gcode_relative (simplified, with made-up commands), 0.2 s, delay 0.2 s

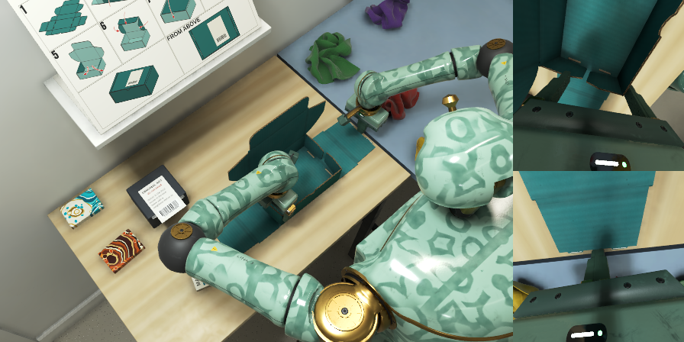R 447 -269 13, 1 -5 -100, 99 14 0, 0. L 414 102 74, 10 1 -100, -99 -12 -10, 98. Base. Camera 26 424 1253, 37 -27 -89, -63 -78 -3

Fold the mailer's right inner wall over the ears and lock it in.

T1 G91 G1 X-0.4 Y1.3 Z4.5 A1.5 B-7.7 C-8.0 S0.5
T2 G91 G1 X0.3 Y-0.1 Z-0.5 A0.0 B0.0 C0.0 S97.7
